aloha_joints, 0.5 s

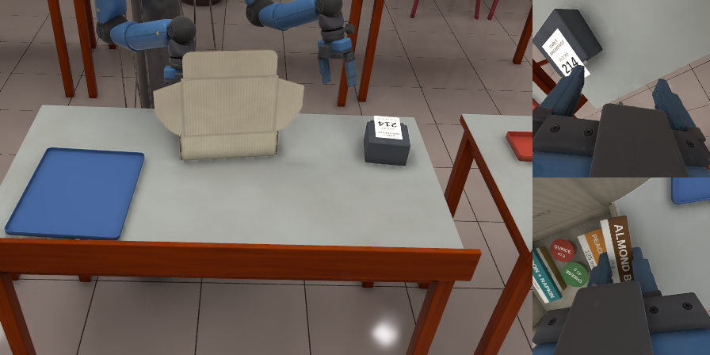R joints -16 -11 125 -14 -102 45, 399 -179 120, 25 -17 -95, -55 -83 1, 30. L joints 6 11 109 0 -101 -90, 553 263 171, 34 3 -94, -94 -10 -34, 94. Torso joints 715. Base. Camera 1682 -820 1045, -62 46 -63, 56 83 5
[0.100, 0.196, 1.911, 0.002, -1.760, -1.569, 1.00, -0.281, -0.188, 2.181, -0.246, -1.785, 0.789, 0.32, 0.715, 0.000, 0.000, 0.000]

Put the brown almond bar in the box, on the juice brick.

[0.101, 0.196, 1.912, 0.003, -1.760, -1.569, 1.00, -0.376, -0.146, 1.952, -0.226, -1.589, 0.791, 0.29, 0.715, 0.000, 0.000, 0.000]
